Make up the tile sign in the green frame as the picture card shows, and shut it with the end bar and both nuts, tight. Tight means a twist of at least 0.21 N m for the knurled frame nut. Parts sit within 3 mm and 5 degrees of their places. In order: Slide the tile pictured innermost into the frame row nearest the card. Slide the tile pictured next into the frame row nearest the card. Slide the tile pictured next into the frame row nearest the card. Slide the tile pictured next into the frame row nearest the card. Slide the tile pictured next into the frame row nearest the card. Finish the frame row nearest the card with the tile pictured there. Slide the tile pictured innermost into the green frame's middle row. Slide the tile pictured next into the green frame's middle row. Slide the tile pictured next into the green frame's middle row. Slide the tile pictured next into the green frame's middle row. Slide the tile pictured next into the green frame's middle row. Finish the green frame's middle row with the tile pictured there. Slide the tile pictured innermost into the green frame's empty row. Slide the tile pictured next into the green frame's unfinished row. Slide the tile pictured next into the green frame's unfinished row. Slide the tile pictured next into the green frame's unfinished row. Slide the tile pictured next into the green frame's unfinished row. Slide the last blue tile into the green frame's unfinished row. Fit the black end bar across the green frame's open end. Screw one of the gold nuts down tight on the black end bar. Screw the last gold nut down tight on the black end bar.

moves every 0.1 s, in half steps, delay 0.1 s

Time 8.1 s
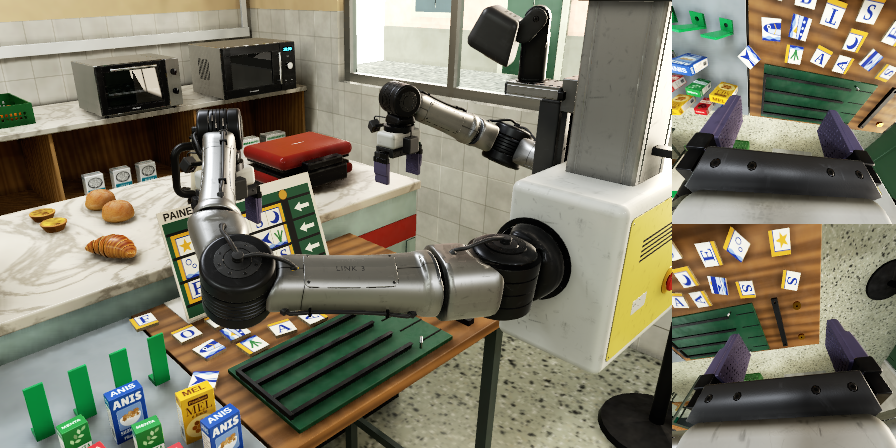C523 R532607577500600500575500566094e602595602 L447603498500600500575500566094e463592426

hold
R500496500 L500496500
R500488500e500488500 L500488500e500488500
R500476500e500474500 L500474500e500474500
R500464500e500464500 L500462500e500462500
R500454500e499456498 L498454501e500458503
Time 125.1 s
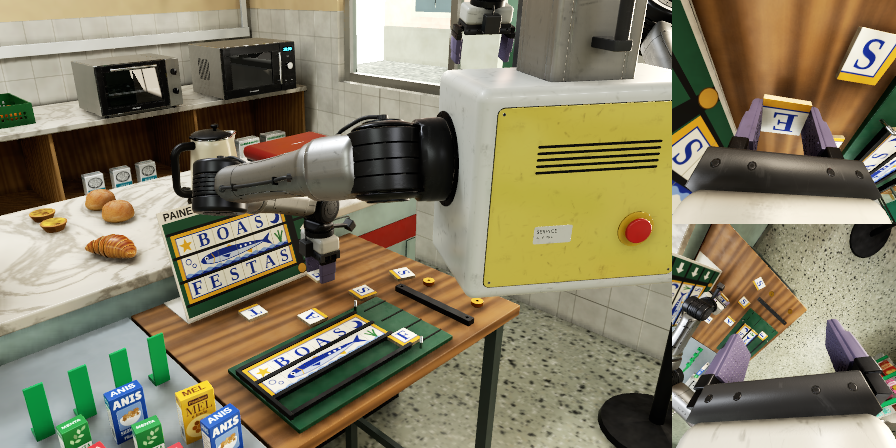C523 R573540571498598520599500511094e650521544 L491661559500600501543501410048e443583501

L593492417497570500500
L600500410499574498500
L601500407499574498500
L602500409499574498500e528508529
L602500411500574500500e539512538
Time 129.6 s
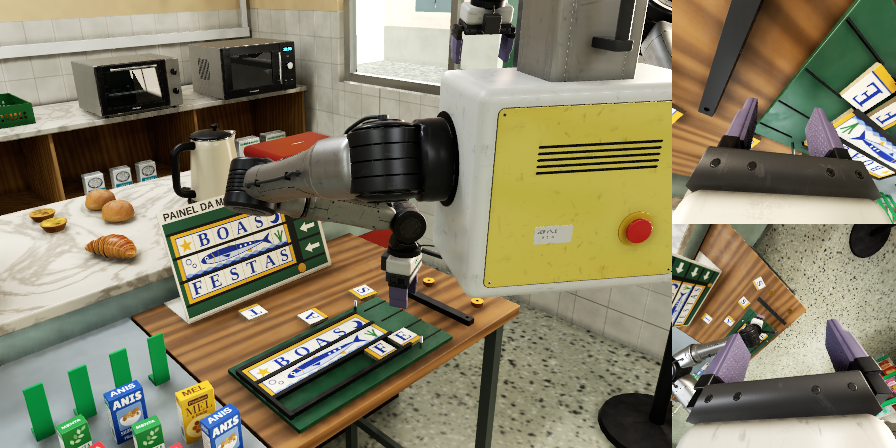C523 R573540571498598520599500511094e650521544 L532661538500600499472499404060e459589515

L514500632503440500500
L514500632501440502500e559502539
L514502627500442500500e566502539
L512512611503450500500
L508524587503460500500
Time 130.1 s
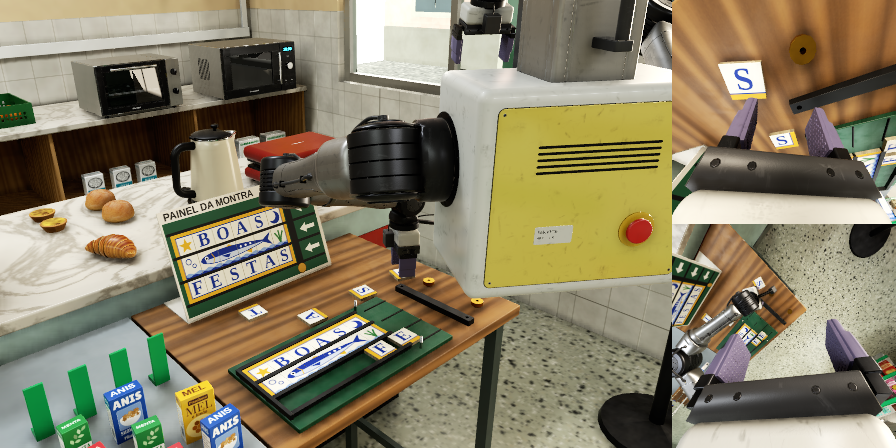C523 R573539571498598520599500511094e650521544 L536662572500600499524499403060e475590524

L505526555503474500500
L504518529501486502500
L501512512501494502500
hold
L499504498
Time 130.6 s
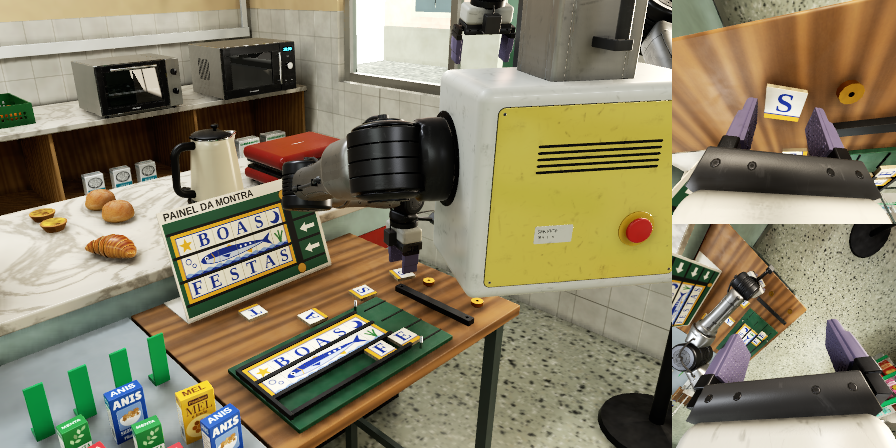C523 R573540571498598520599500511094e650521544 L537666580500600500537500407060e482593526

hold
L500502500
hold
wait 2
L500514500
L498526501
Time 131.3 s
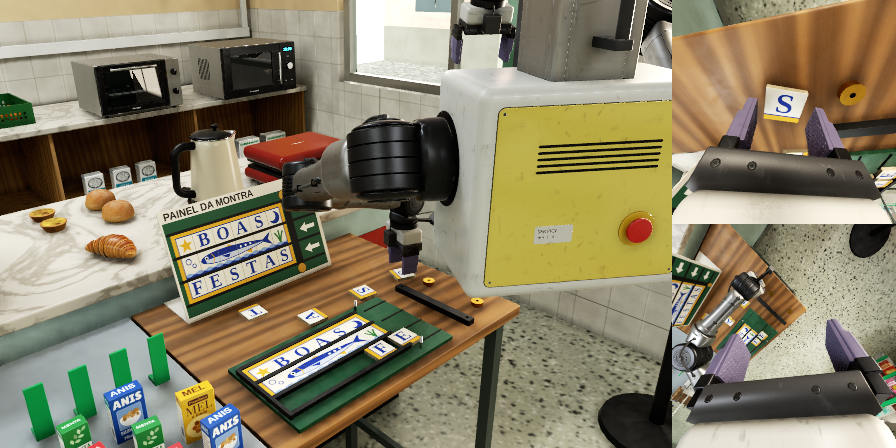C523 R573540571498598520599500511094e650521544 L537667580500600500537500407060e482594526

L500526500
L500518500500500500479
L500512500
hold
L500502500
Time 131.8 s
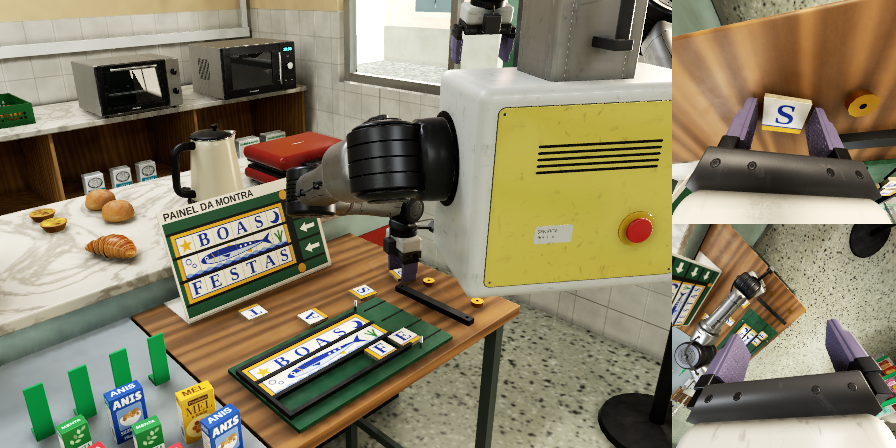C523 R573539571498598520599500511094e650521544 L536672580500600500537500407059e484596525

hold
hold
hold
hold
L500472497
L501446492500494500500
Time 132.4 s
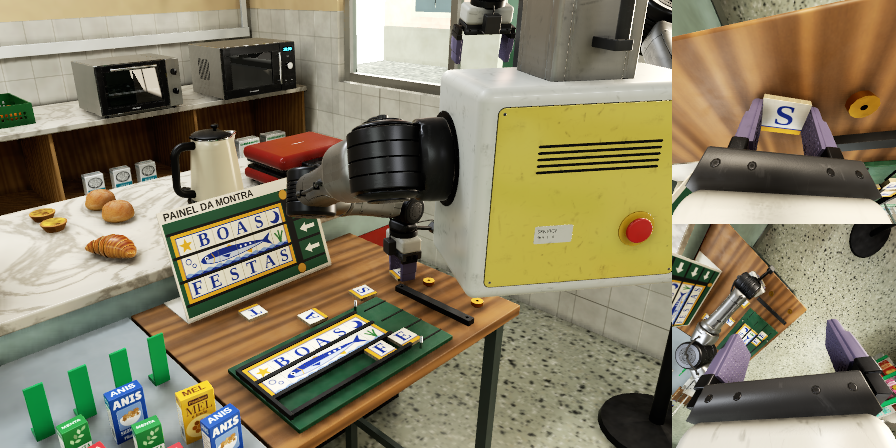C523 R574540571498598520599500511094e650521544 L537668579500600500538500407048e483596525

L501442470502472499500e459472497
L502456440500448500500
L506476411497428500500
L510492393497414500500
L510502385500406500500
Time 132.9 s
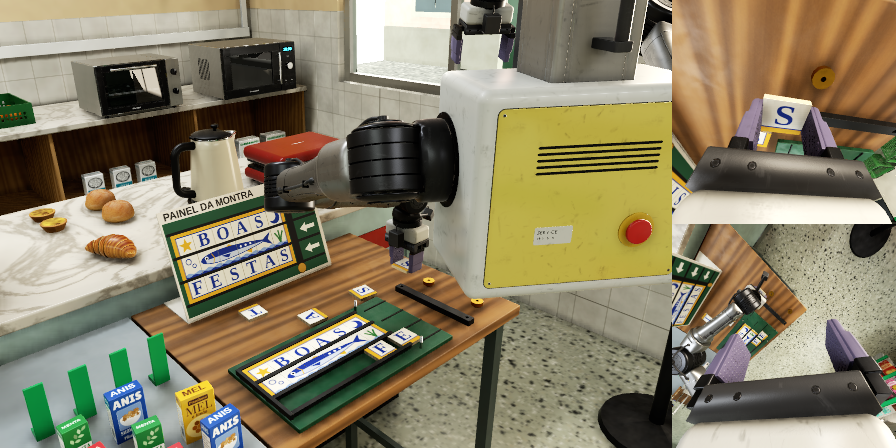C523 R573539571498598520599500511094e650521544 L538660562500600500578500437048e471594521

L509502384500404500500
L507500385499404498500e467536457
L508500387499404498500
L508502387498404501500
L508506389498408501500
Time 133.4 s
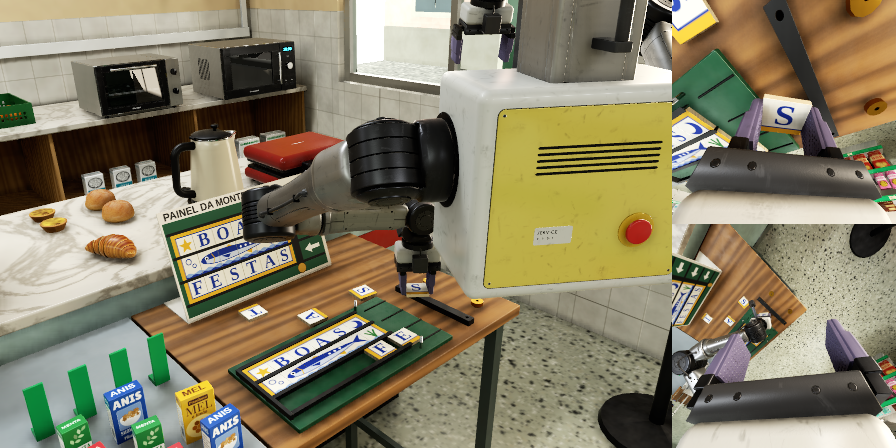C523 R573539571498598520599500511094e650521544 L540660532500600500598500520048e462605508

L509516405500420500500
L506526425500436500500
L503526452499458498500
L502520474499478498500e499514481
L501512492500490500500
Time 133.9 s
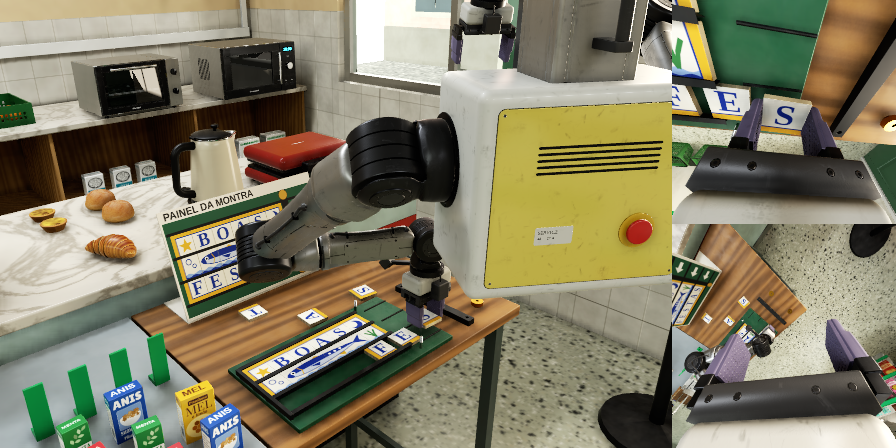C523 R573540571498598520599500511094e650521544 L541666515501600500576500565048e461616497

L500506500
hold
hold
L500500500
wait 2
L500506500
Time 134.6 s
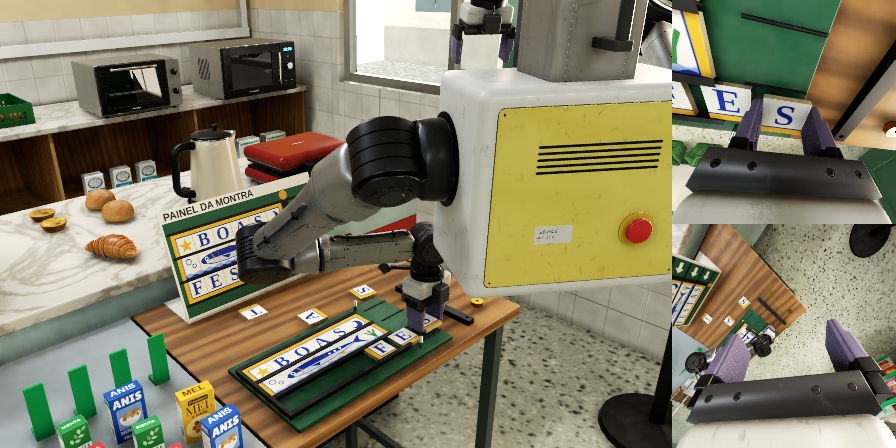C523 R573540571498598520599500511094e650521544 L541667515501600500575500566048e461616497

L500514500
L500514497
L498510497500500500514
L490504492500500500508
L480502482
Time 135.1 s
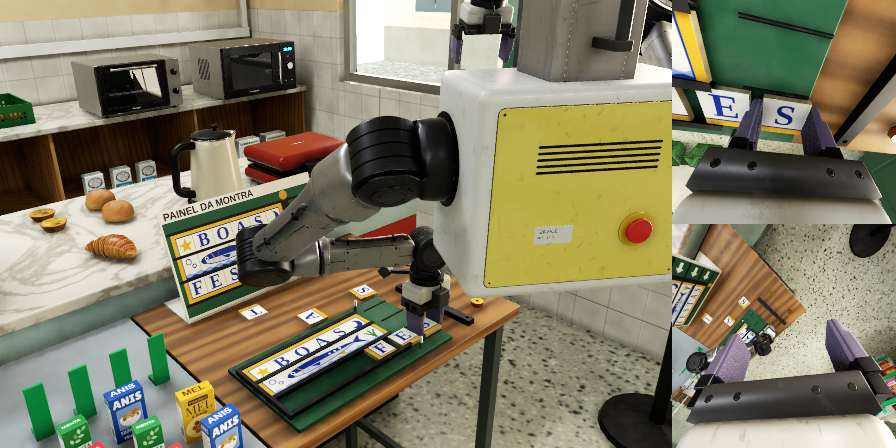C523 R574539571498598520599500511094e650521544 L541669514501600500575500566048e461617496

L469500473
L461500469
L461500466
L464500466
L472500474
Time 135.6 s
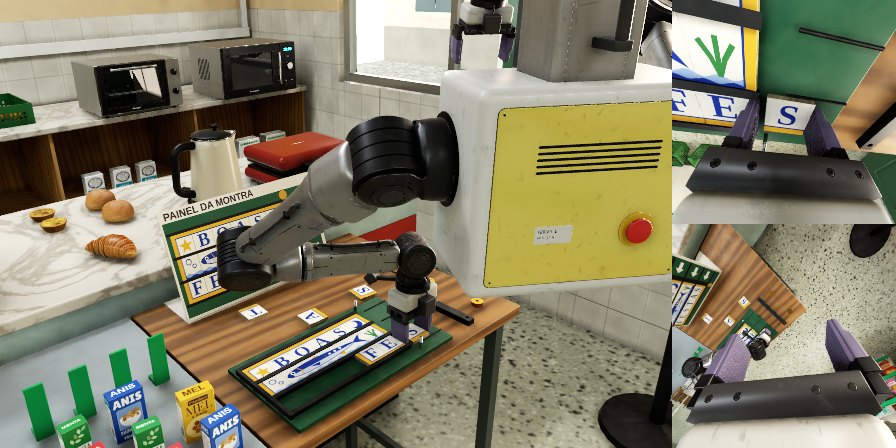C523 R573540571498598520599500511094e650521544 L531669505501600500575500566056e452614488

L478500483
hold
hold
hold
L500500500
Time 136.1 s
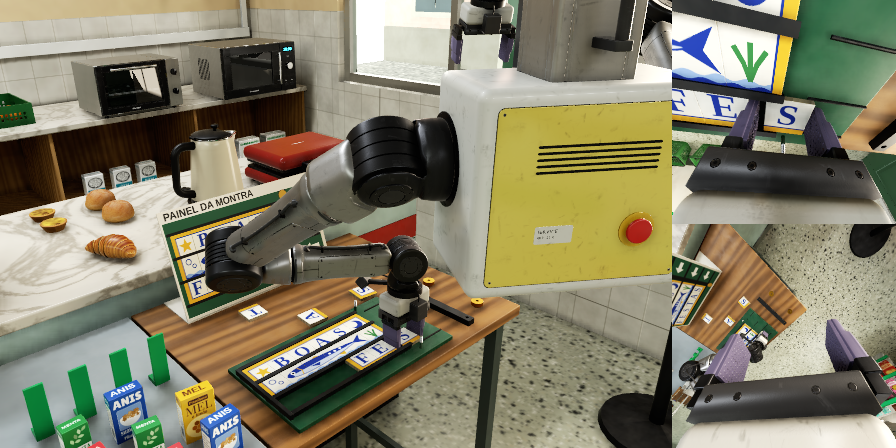C523 R573540571498598520599500511094e650521544 L529669504501600500575500566056e450613485

L500496500
L497476500e495486511
L491456504500500500504
L464460515
L436478528
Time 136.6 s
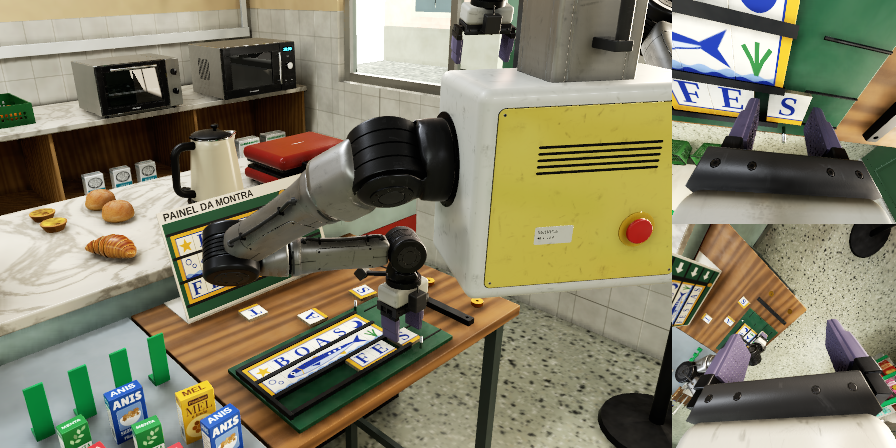C523 R574539571498598520599500511094e650521544 L526662505500600500575500566056e446608486

L407490538500502500500
L390498545
L381500550500502500500
L381500550
L382500548500502500500e461438462
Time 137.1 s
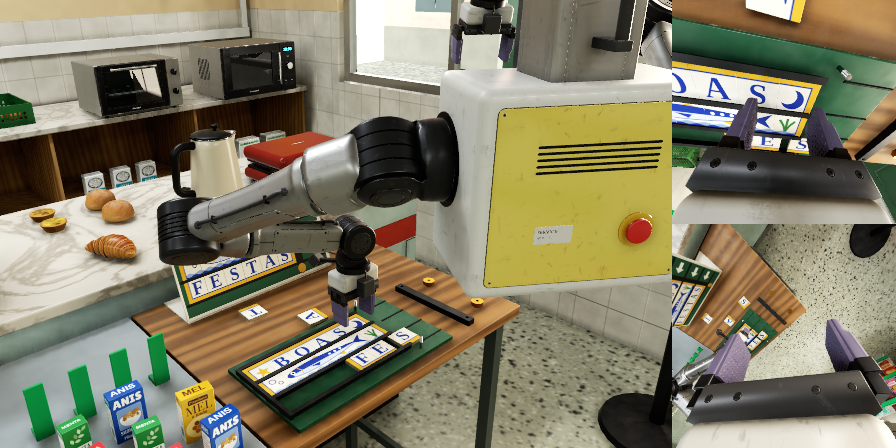C523 R573540571498598520599500511094e650521544 L497661516501600500576500565060e431592474

L382500548
L381500550501502502500
L381500550
L384500550500502500500
L387502548500502500500
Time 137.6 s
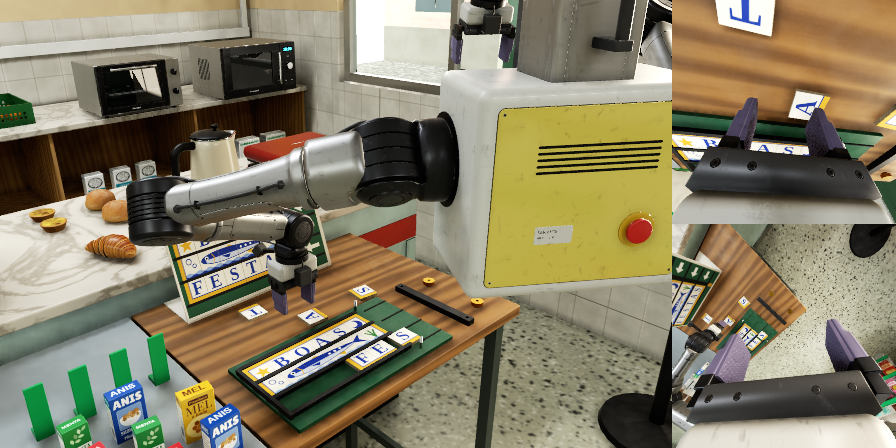C523 R573540571498598520599500511094e650521544 L466661529501600500577500563060e426581467

L399512541
L423522532
L451524520
L475518510501502502500
L491510504
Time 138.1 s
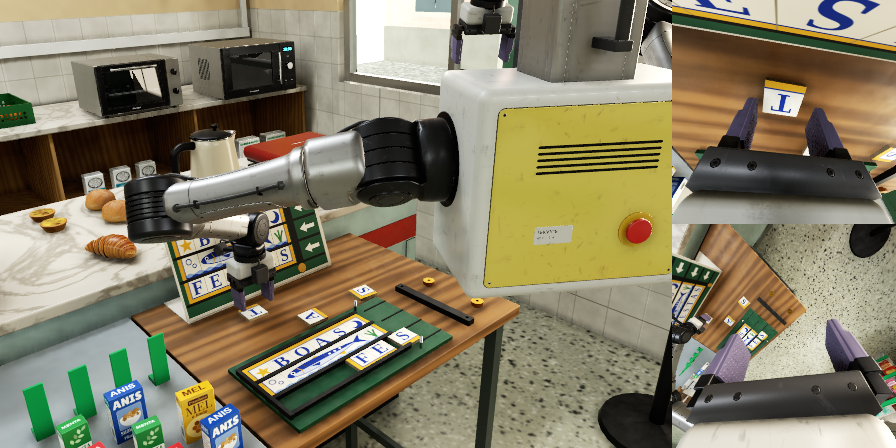C523 R573539571498598520599500511094e650521544 L447666537500600500578500563060e426582467

L498506501
hold
hold
hold
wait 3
L500514500
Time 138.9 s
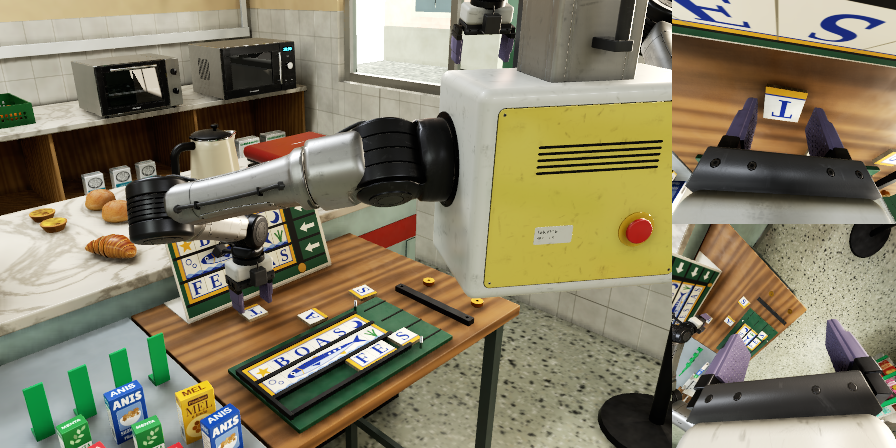C523 R573540571498598520599500511094e650521544 L447666537500600500578500562060e426582468

L500526497
L502528499
L500520500500500500479
L500512500
hold
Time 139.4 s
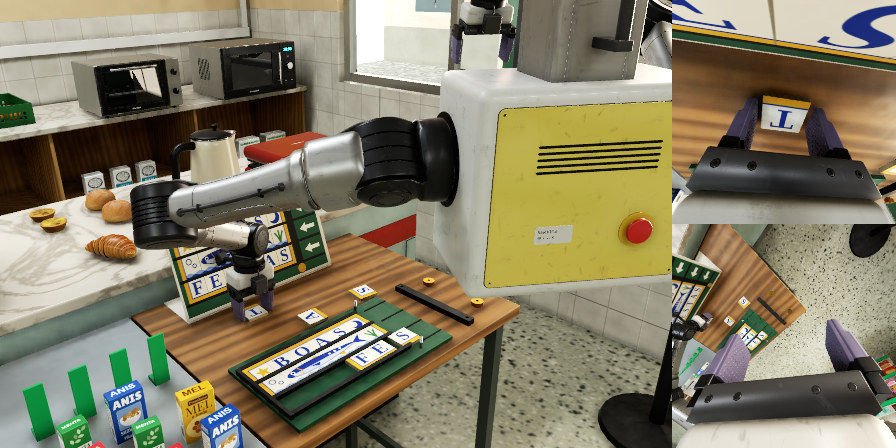C523 R573539571498598520599500511094e650521544 L447672537500600500578500562060e427585469

L500502500
hold
hold
hold
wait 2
L502472499500502500500
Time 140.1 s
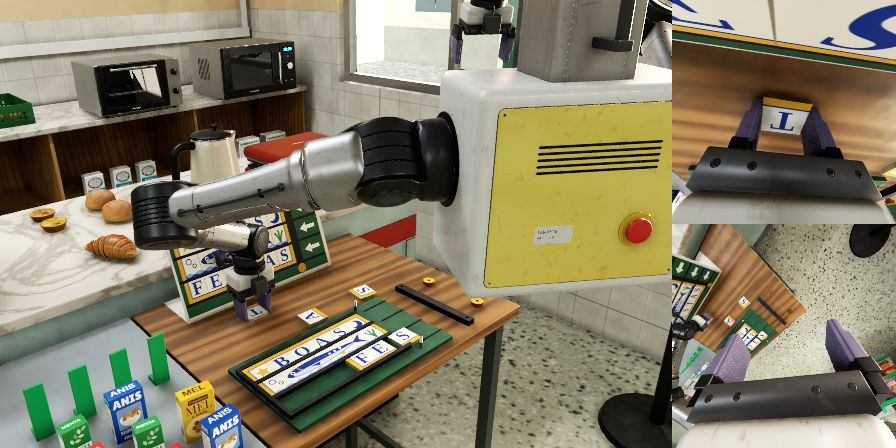C523 R573540571498598520599500511094e650521544 L447672537500600500578500562048e427585469

L506446498500506500500e489470491
L527442493500528500500e490470492
L557456487499554498500e496482501
L584476480499576498500
L599492477500590500500
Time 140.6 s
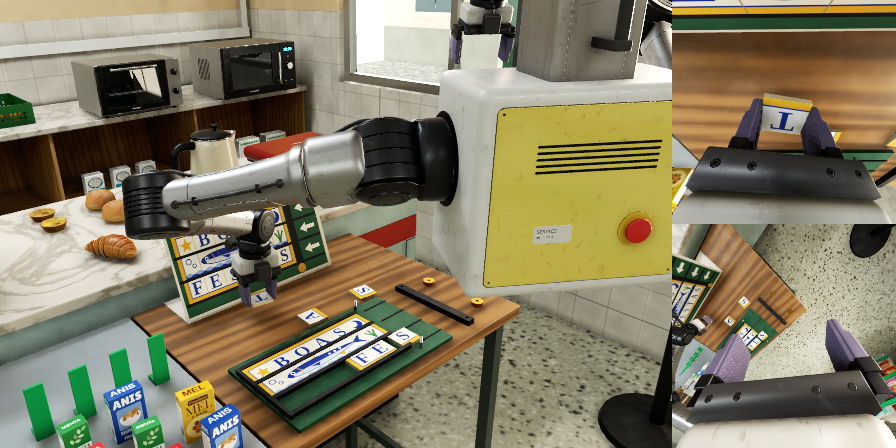C523 R573540571498598520599500511094e650521544 L456661535500600500592500539048e425580468

L605500475500598500500
L605500475499598498500
L605500475499598498500
L604500474500598500500e522520545
L604500474500598500500e527520552
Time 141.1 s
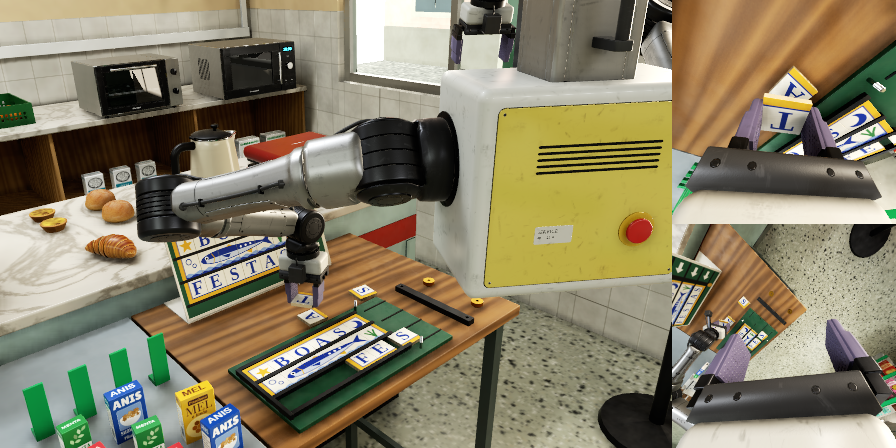C523 R573540571498598520599500511094e650521544 L483660528500600500587500452048e429585476

L605500475500600500500e533524557
L605500475499598498500e539526563
L605500475499598498500
L603500476500598500500
L605500475500598500500
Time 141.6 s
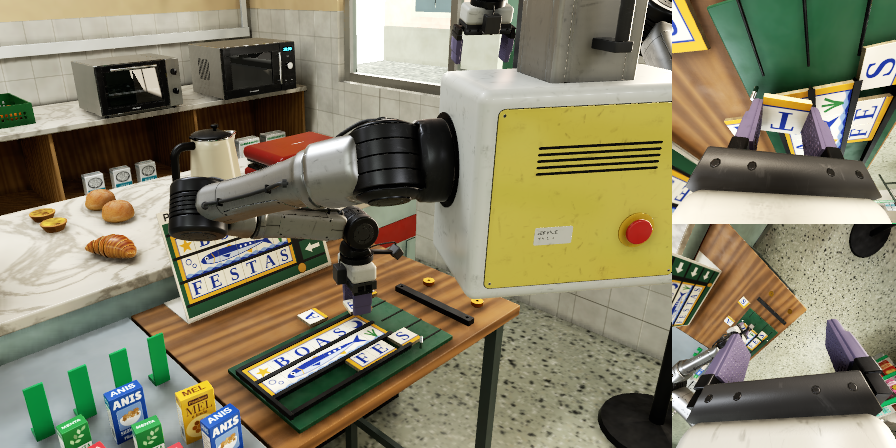C523 R573540571498598520599500511094e650521544 L511661522500600500514500401048e441592493

L602500475500598500500
L599504474499596498500
L587516478499582498500e575514565
L569526483500566500500
L545526491500542500500
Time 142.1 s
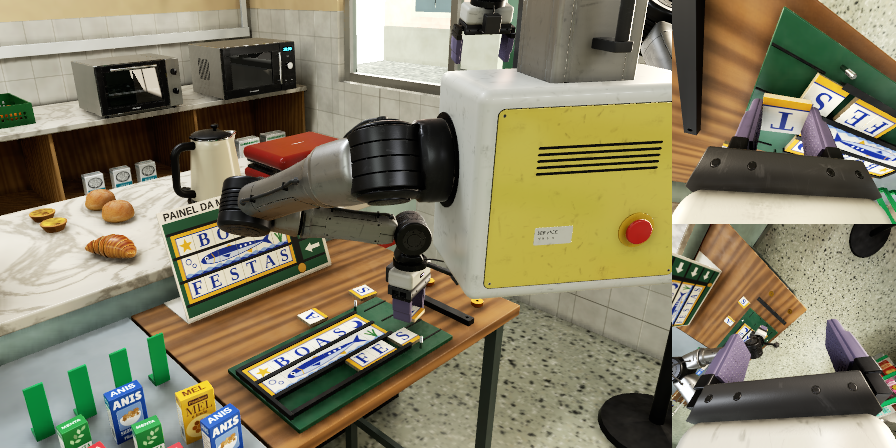C523 R573539571498598520599500511094e650521544 L537663516500600500436500423048e459597511

L523518494500522500500
L508510497
L502506499500502500500
hold
hold
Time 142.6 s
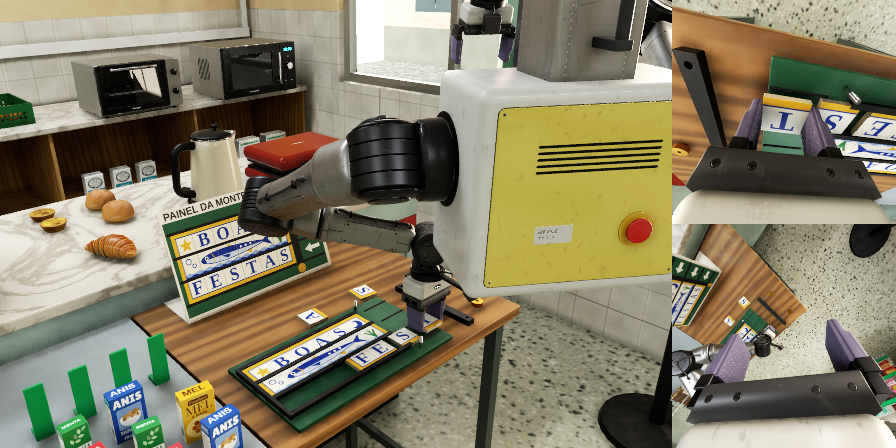C523 R573540571498598520599500511094e650521544 L542667514500600500425500434048e463599513

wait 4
L498508501
L498514501
L500514500
L499510498500500500515
L490504492500500500508
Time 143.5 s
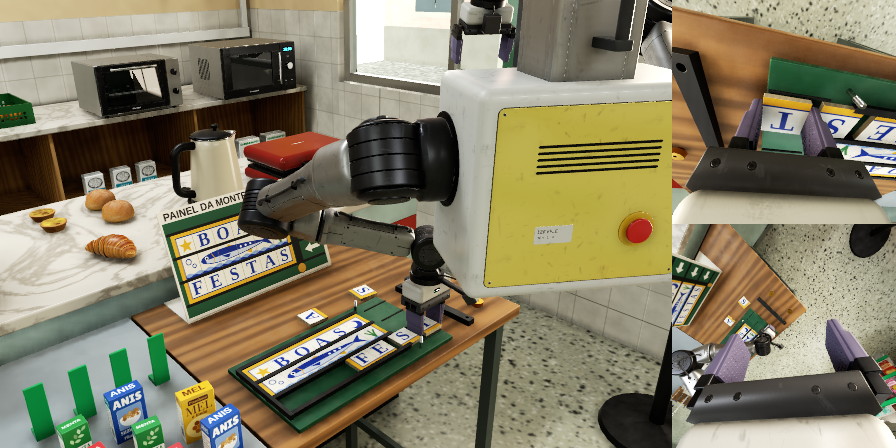C523 R573540571498598520599500511094e650521544 L541669515500600500425500434048e463600512

L477502482
L469502473
L464500466
L461500466
L463500468
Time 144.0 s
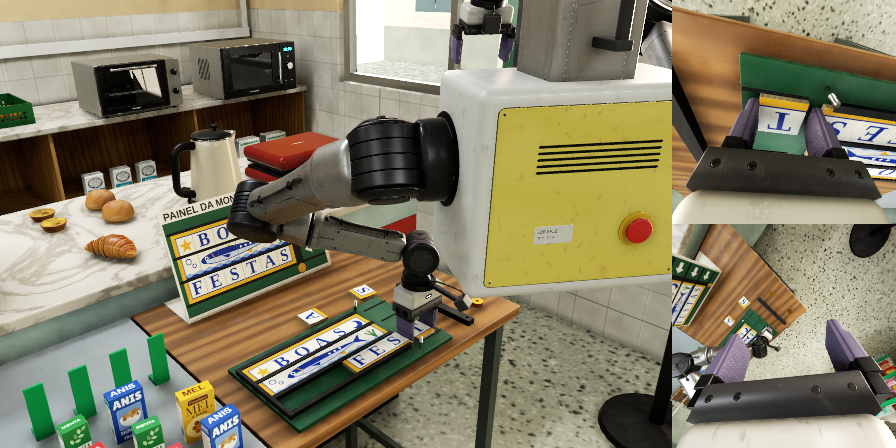C523 R573539571498598520599500511094e650521544 L534669508500600500425500434056e455599506

L470500475
L480500482
L491500491
hold
hold
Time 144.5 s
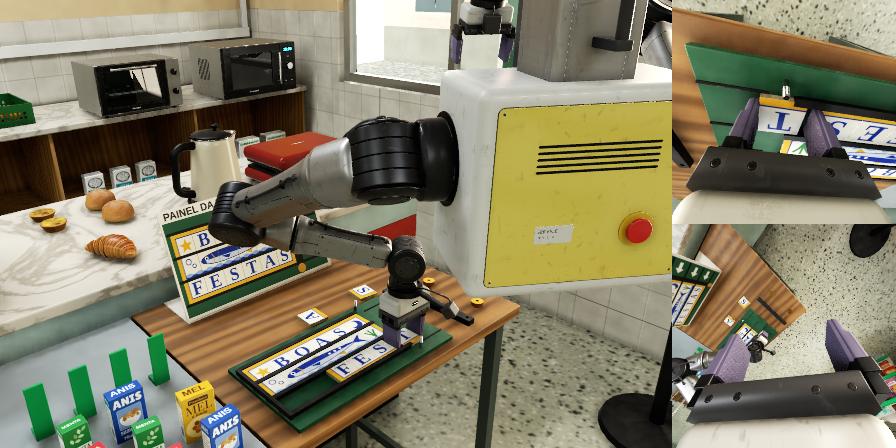C523 R573540571498598520599500511094e650521544 L529669504500600500425500434056e451598502

L498476501
L493454505500494500503
L471458518500474500503
L446476531500450500503
L421490544500428500496
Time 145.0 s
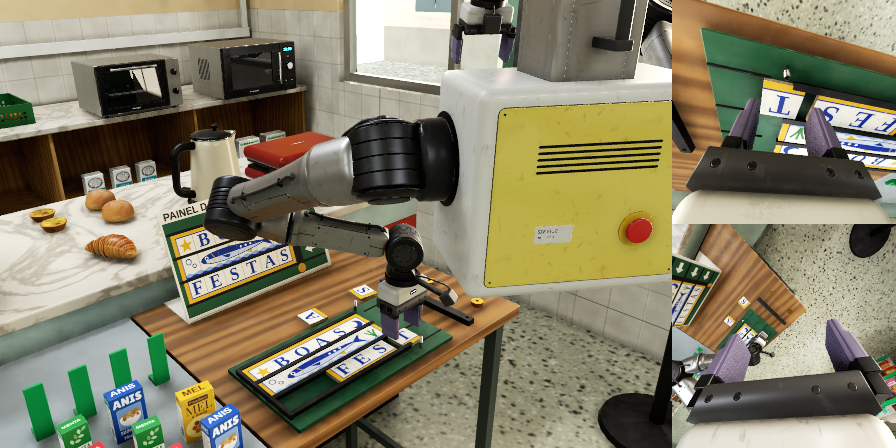C523 R574539571498598520599500511094e650521544 L525662506500600500434500425059e445593498

L406496554500414500500
L399500559500408500500e447464439
L401500560500408500500
L402500559501410502500
L404504555501412502500
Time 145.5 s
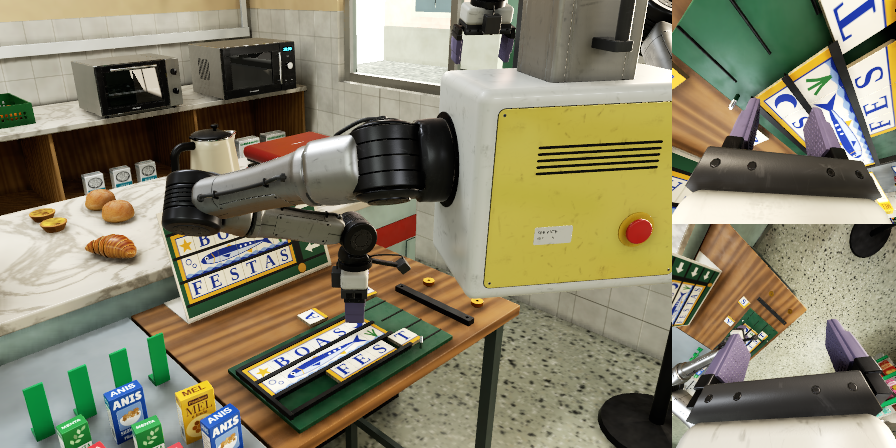C523 R573540571498598520599500511094e650521544 L500661521500600500509500400055e432585483

L416514547500422500500
L433522540500438500500
L458522524501460502500
L479516512501480502500
L492510506500492500500
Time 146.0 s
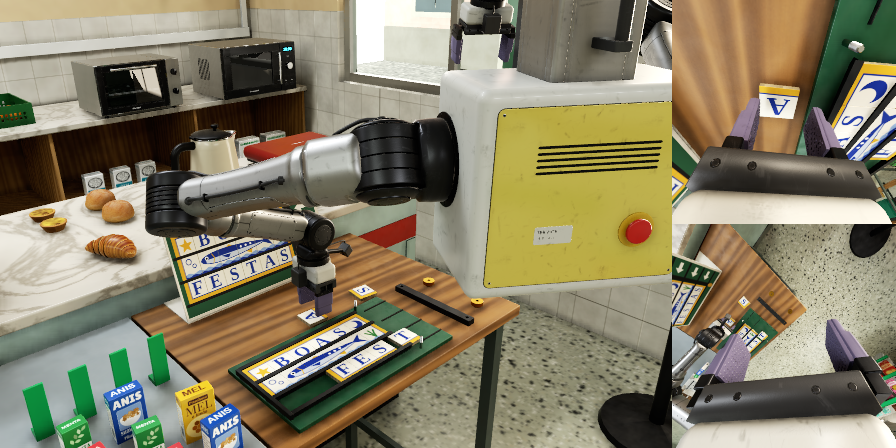C523 R573539571498598520599500511094e650521544 L482665530500600500561500421055e430584478

L497506502
hold
L502502499
hold
hold
